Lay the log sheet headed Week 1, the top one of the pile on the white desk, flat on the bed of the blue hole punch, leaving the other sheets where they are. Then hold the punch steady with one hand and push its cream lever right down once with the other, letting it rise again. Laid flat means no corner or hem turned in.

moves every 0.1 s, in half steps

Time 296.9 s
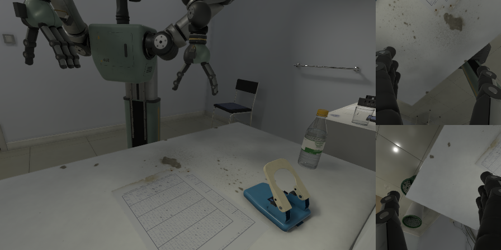C520 R402508396500600500596500472126t500425645i523574647m500574647r477574647e369436467 L509528426500600501404500527126t500576645i523426647m500426647r477426647e538433493

R499498504 L497498503
Lt500502499i500498499m500498499r500498499
Lt500510494i500490495m500490495r500490495
L500498503t500519487i500480489m500480489r500480489
Lt500524482i500478486m500478486r500478486
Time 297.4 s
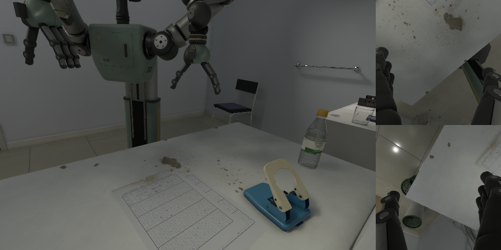C520 R402508396500600500596500472126t500425645i523574647m500574647r477574647e369436467 L509528426500600501404500527126t500587638i523413640m500413640r477413640e538433493

Lt500519484i500481486m500481486r500481486
hold
hold
hold
L497500503500498500500t500502499
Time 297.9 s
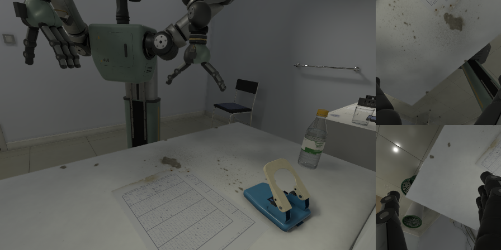C520 R402508396500600500596500472126t500425645i523574647m500574647r477574647e369436467 L509528426500600501404500527126t500601625i523400630m500400630r477400630e538433493

L497506500502486501500
L500516497503470503500
L501528493503450505500
L499538492506434508500
L501544490508422509500
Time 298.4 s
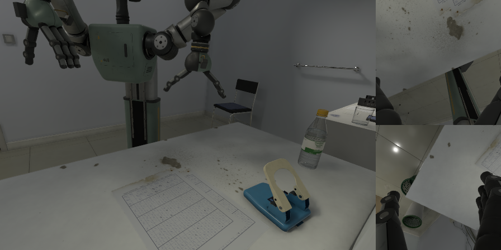C520 R402508396500600500596500472126t500425645i523574647m500574647r477574647e369436467 L509536424494600504401495484126t500603625i523400630m500400630r477400630e542438489

L501548490508418509500
L499546489506420508500
L499546489506420508500
L501546490506420508500
L501546490508418509500
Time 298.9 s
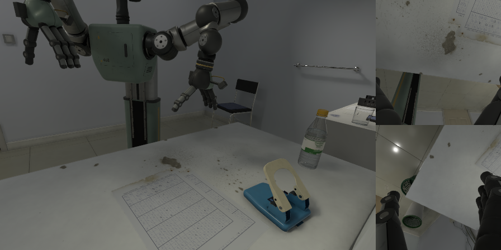C520 R402508396500600500596500472126t500425645i523574647m500574647r477574647e369436467 L509549421484599503440492421126t500603625i523400630m500400630r477400630e549451485

L501546490508418509500
L499546489506418508500
L498544487506418508500
L493540483508420507500
L490534478508418507500
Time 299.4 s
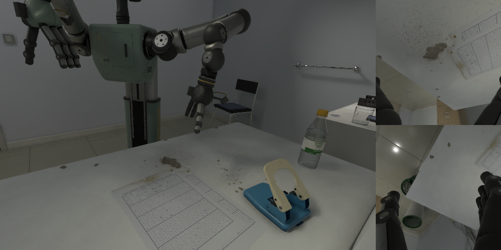C520 R402508396500600500596500472126t500425645i523574647m500574647r477574647e369436467 L509561416478597494512497401126t500603625i523400630m500400630r477400630e554462485

R497500503 L487530472506418505500
L484524467506418502500
L481520462507420501500
L476516455507418501500
L476510452508422499500
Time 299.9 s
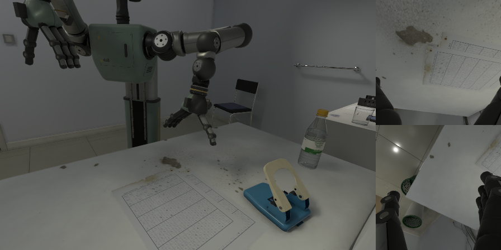C520 R402508396500600500596500472126t500425645i523574647m500574647r477574647e369436467 L504568405484598485577503437126t500603625i523400630m500400630r477400630e555477477

L481504464506442500500
L487502481503466500500
L492498491501480498500
L491498492501482498500e490540475
L491498489503482500500e490524475
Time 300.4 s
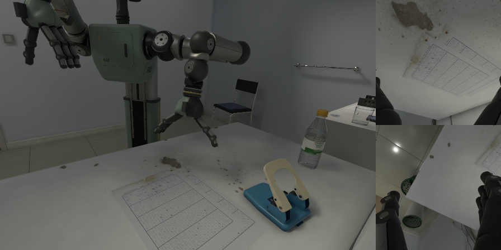C520 R402508396500600500596500472126t500425645i523574647m500574647r477574647e369436467 L501569399489598484592504462126t500603625i523400630m500400630r477400630e553494468

L492498488503482500500e490510475
L492500488503482500500e491500476
L492500488501480498500e490498475
L491498486501478498500e488496474
Re507502498 L488500484503474500500e484492467
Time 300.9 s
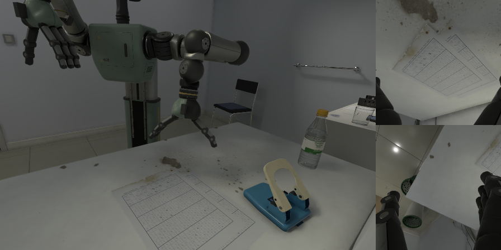C520 R402508396500600500596500472126t500425645i523574647m500574647r477574647e369435467 L499569395493599485598504480126t500603625i523400630m500400630r477400630e551495462

L484500478504468501500e482490463
L484500475504466501500e479490460
L484500475504466498500e476488460
L481500467506456500500e469488451
Re508504499 L474502453507438504500e454486438
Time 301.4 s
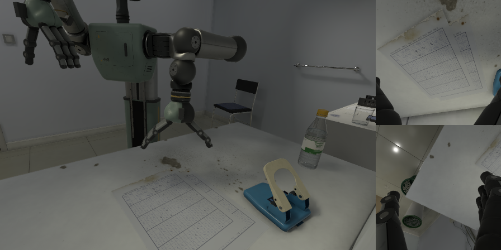C520 R402508396500600500596500472126t500425645i523574647m500574647r477574647e369435467 L495570387498599488598504517126t500603625i523400630m500400630r477400630e544491452

Re510504501 L468506443509424505500e445480433
Re510504501 L465508437509418508500e439472433
L466508438508418509500e438466440
L469508441506422511500e444468451
L471508440505420515500e445476457
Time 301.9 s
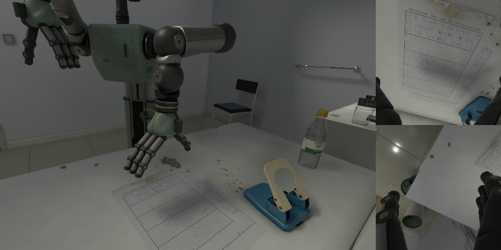C520 R402508396500600500596500472126t500425645i523574647m500574647r477574647e369435468 L487573369497600494559507580126t500603625i523400630m500400630r477400630e529484435

L471512440504420517500e451500462
L469512441503420518500e458516469
L469514441501420520500
L469514441501420520500
L469514441503422518500
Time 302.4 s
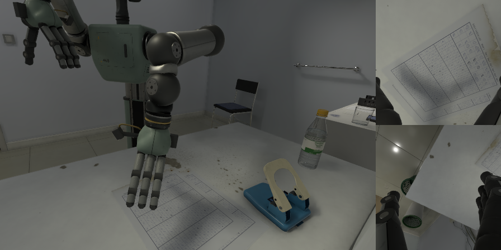C520 R402508396500600500596500472126t500425645i523574647m500574647r477574647e369435468 L478577352486598490487508599126t500603625i523400630m500400630r477400630e518487427

L472518446501426517500
L474526453501434514500
L482534469501454511500
L489540485500476506500
L497530497499492502500
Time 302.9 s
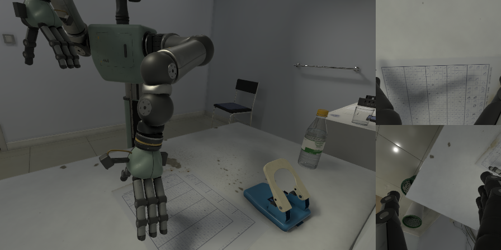C520 R402508396500600500596500472126t500425645i523574647m500574647r477574647e369435468 L473586343482597484446504584126t500603625i523400630m500400630r477400630e510495423

L499512502
hold
hold
hold
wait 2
L499496507
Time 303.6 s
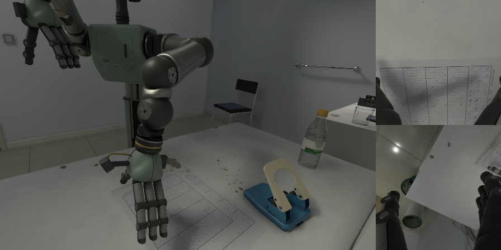C520 R402508396500600500596500472126t500425645i523574647m500574647r477574647e369435468 L474587343482597484446504584126t500603625i523400630m500400630r477400630e510496423

L499494507
hold
hold
L497498503
L497500503
L500516497
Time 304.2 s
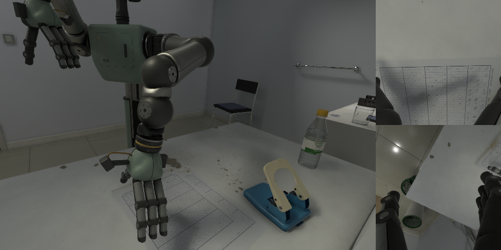C520 R402508396500600500596500472126t500425645i523574647m500574647r477574647e369435468 L473587343482597484446504584126t500603625i523400630m500400630r477400630e510496423

L499536492
L498538490
L498532493
L498522499
L500518503
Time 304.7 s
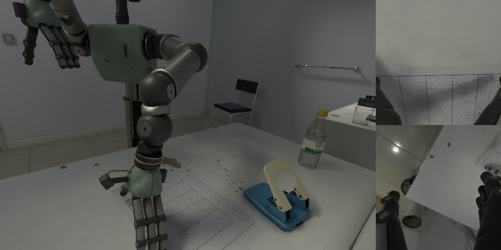C520 R402508395500600500596500472126t500425645i523574647m500574647r477574647e369435468 L474596340482597484446504584126t500603625i523400630m500400630r477400630e504501421

L500512503
L497512503
hold
hold
hold
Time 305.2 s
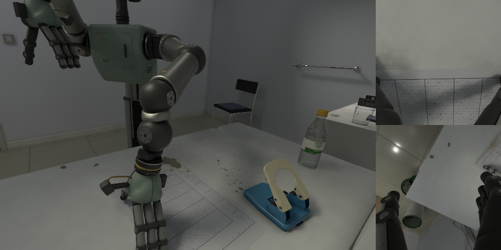C520 R402508396500600500596500472126t500425645i523574647m500574647r477574647e369435468 L473599340482597484446504584126t500603625i523400630m500400630r477400630e503503421

hold
L499502504
L499506504
L499504504
hold
hold
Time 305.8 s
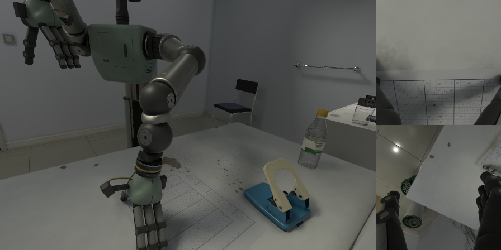C520 R402508396500600500596500472126t500425645i523574647m500574647r477574647e369435468 L474600340482597484446504584126t500603625i523400630m500400630r477400630e503503421

L500504503
L500508503
L499506504
Lr500498498
L499506504r500497498
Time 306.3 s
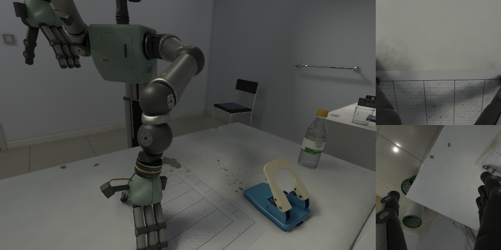C520 R402508396500600500596500472126t500425645i523574647m500574647r477574647e369435468 L474601340482597483446505584126t500603625i523400630m500400630r477399630e503504421

hold
hold
hold
Lt500499501
hold
L492504512r500501501
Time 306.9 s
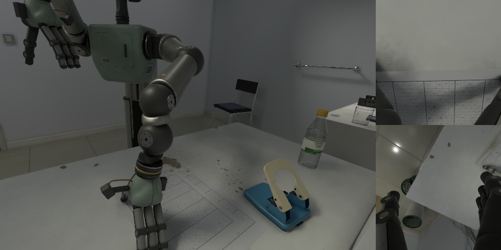C520 R402508396500600500596500472126t500425645i523574647m500574647r477574647e369435468 L474601340482597484446504584126t500603624i523400630m500400630r477396627e502504421

L476504530t500498501
L465504546r500502501
L455504557e535500515
L453504560498504499500e529498515
L451504561498512499500r500501501
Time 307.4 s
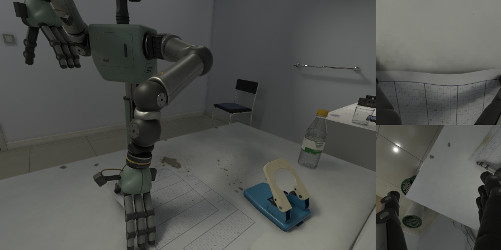C520 R402508396500600500596500472126t500425645i523574647m500574647r477574647e369435468 L465601351482597484446504584126t500602625i523400630m500400630r477398629e510503424

L453506560498522499500
L457506558498530499500
L464506553498536499500t500501500
L470506546498538499500
L473506543497538497500r500502501
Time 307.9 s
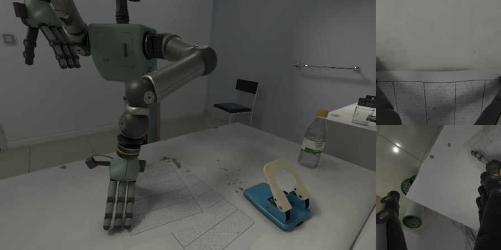C520 R402508396500600500596500472126t500425645i523574647m500574647r477574647e369435467 L454601364478597490471503596126t500603624i523400630m500400630r477397628e514503426

L476504545497540497500
L482506548498540499500t500499501r500502501
L486506549498540499500e503494500
L489506552498540499500e506492502
L493508553497540500500t500498501r500499499e509496502
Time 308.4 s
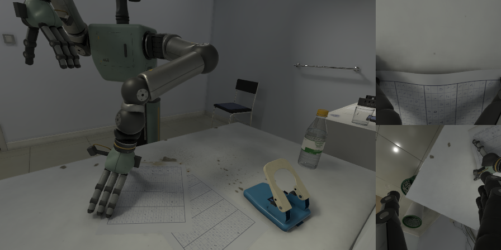C520 R402508396500600500596500472126t500425645i523574647m500574647r477574647e369435468 L449601375476597498506504600126t500603624i523400630m500400630r477400630e515501426

L499508555497540500500t500498502
L505508558498538499500
L508508560497540500500r500498498
L512508562497540500500
L520508563497538500500
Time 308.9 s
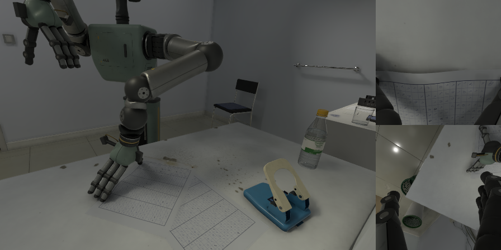C520 R402508396500600500596500472126t500425645i523574647m500574647r477574647e370435468 L450601389477597507540504591126t500603624i523400630m500400630r477399629e519499428

L527508563497540500500r500498498
L537508564497538500500t500497502
L542510564497536500500e537492527
L548510561497534503500r500498498
L551510561497532503500t500498502
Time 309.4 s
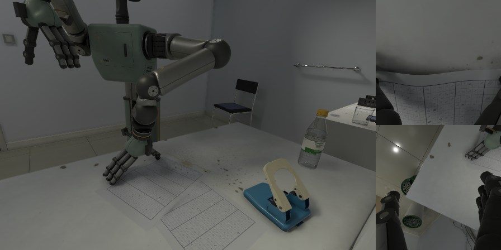C520 R402508396500600500596500472126t500425645i523574647m500574647r477574647e369435467 L460601404481597514568503573126t500602625i523400630m500400630r477398629e527497434

L552510559497530503500r500497498
L553510558497528503500
L555510556497526503500
L556510555496524505500r500501501
L559510552496522505500r500502501
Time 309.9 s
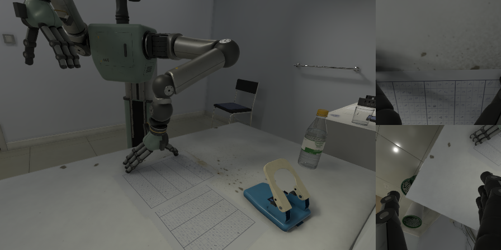C520 R402508396500600500596500472126t500425645i523574647m500574647r477574647e369435467 L473601418485597519584502555126t500603625i523400630m500400630r477395626e537496443

L560510550496520505500r500503502
L560510550498518506500
L563510550498518506500r500503502
L563512550498518506500
L563512547498516506500
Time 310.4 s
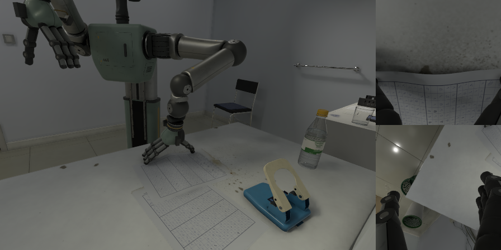C520 R402508396500600500596500472126t500425645i523574647m500574647r477574647e369435467 L489600429489597520592502540126t500603624i523400630m500400630r477397628e547495456

L564512546499516504500
L566512543499516504500
L571512541500514506500
L572512537500512506500
L572514534500512506500t500497503
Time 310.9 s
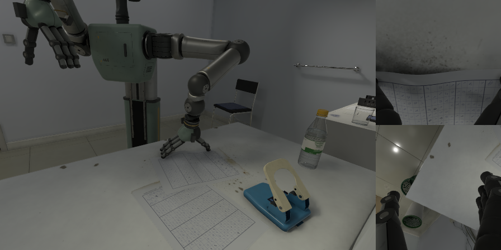C520 R402508396500600500596500472126t500425645i523574647m500574647r477574647e370435467 L506600438492597522596502527126t500603624i523400630m500400630r477397628e554494470

L573514532500510506500
L573514532500510506500e515500559
L573514529499510504500
L573514529500510506500
L574514531500510506500r500503502
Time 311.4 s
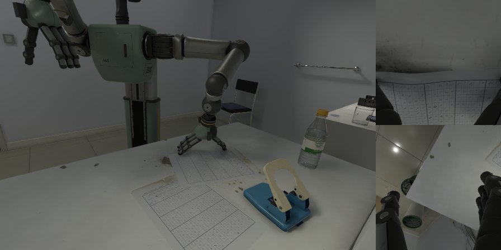C520 R402508396500600500596500472126t500425645i523574647m500574647r477574647e370436467 L524600444494597523598502518126t500603624i523400630m500400630r477397628e558493484

L568514528500510506500
L557514526500508506500
L542514521500506506500
Re500502497 L522514514e502506513
Lt500496504
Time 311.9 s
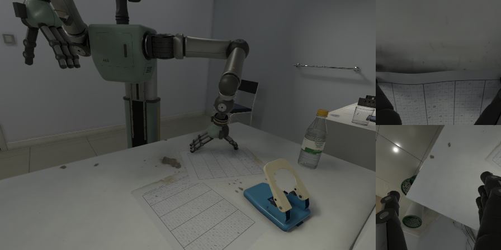C520 R402508396500600500596500472126t500425645i523574647m500574647r477574647e370436467 L536600448496597522599502511126t500603624i523400630m500400630r477397628e560492491

Lr500504503
hold
hold
L506494502500498506500t500495504
Re501502498 L508478494498498506500e500486506
L511476467492496503500e500480494
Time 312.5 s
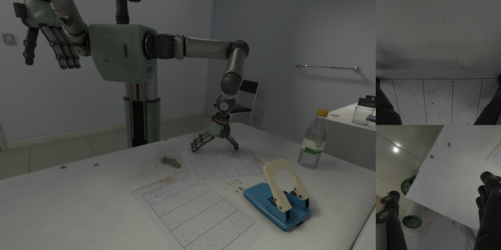C520 R402508396500600500596500472126t500425645i523574647m500574647r477574647e370436467 L537599447494597522599503512126t500600627i523400630m500400630r477400630e560491493

L510482437486492498500t500501499r500498499e500488479
L509490423481490494500t500503497
L512494423481492494500r500498498
L515494425480492496500
L514498432481492497500
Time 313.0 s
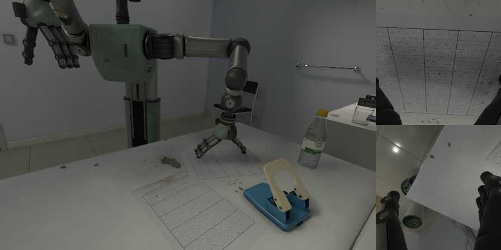C520 R401508396500600500596500472126t500425645i523574647m500574647r477574647e369436467 L541596427497600506598502519126t500602625i523400630m500400630r477399629e559490487

L510510455487494497500
L504522477
L500524494
L497518500498500499500
L497510503
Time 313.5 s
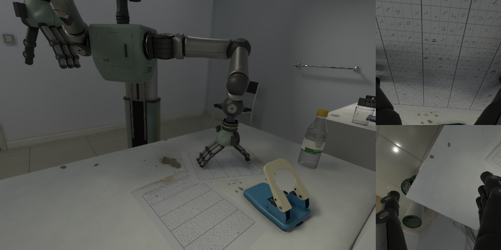C520 R402508396500600500596500472126t500425645i523574647m500574647r477574647e369435467 L542601420499600500598501522126t500602625i523400630m500400630r477400630e558491483

hold
Li500498498m500498498
Li500497498m500497498
Lt500499502i500501501m500501501r500502501
L499504504t500498502
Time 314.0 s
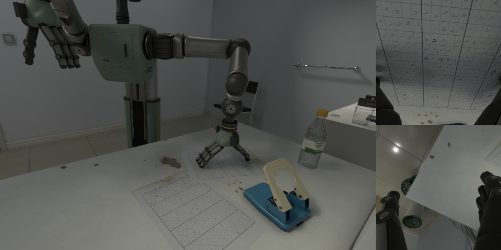C520 R402508396500600500596500472126t500425645i523574647m500574647r477574647e369436467 L542601420500600500598500522126t500603625i523398629m500398629r477400630e558491483

L502502504t500490507i500507505m500507505r500505504
L502500504t500481513i500511507m500510507r500509507
L500498506t500473516i500514509m500514509r500513509
L498498506t500474515i500513508m500513508r500513508
L498502506t500475514i500512507m500512507r500512507
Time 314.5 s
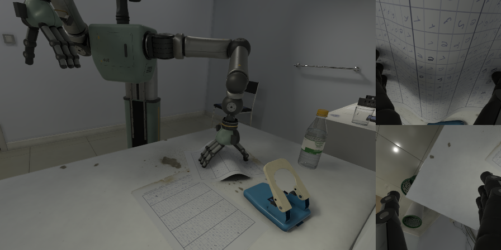C520 R402508396500600500596500472126t500425645i523574647m500574647r477574647e370436467 L543599420500600500598500522126t500592632i523410637m500410637r477410637e558491484

L499506504t500472514i500516507m500516507r500516507
Lt500478511i500512505m500512505r500512505
Lt500486508i500507503m500507503r500507503
Lt500494504i500500501m500501500r500501500
Lt500497502i500498499m500498499r500498499
